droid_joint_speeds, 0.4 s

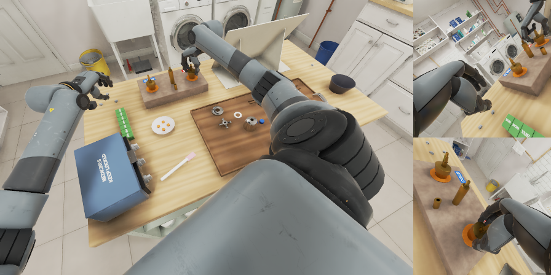R joints 40 51 -20 63 64 -60 -14, 701 -457 90, -1 -1 -100, 97 24 -1, 38, tips 17 19 124, 26 74 125, 6 73 125, -13 40 66. L joints 52 16 -41 70 47 -34 -1, 744 -80 148, 33 -33 -89, -62 63 -47, 32, tips 17 -23 124, 26 -71 125, 6 -71 124, -15 -71 121. Torso joints 726. Base. Head -40 57. Camera 104 -46 588, 42 -36 -83, -65 -76 0

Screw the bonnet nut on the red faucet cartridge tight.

[-0.04, 0.01, -0.01, 0.07, -0.08, 0.03, 0.16, 0.80, 0.006, 0.045, -0.012, -0.001, -0.018, -0.004, 0.000, -0.016, -0.007, 0.000, 0.000, -0.008, 0.00, 0.00, 0.00, 0.00, -0.01, 0.00, 0.00, 0.67, 0.000, 0.000, 0.000, 0.000, 0.000, 0.000, 0.000, 0.000, 0.000, 0.000, 0.000, 0.000, 0.000, 0.000, 0.000, 0.000, 0.00, 0.00]
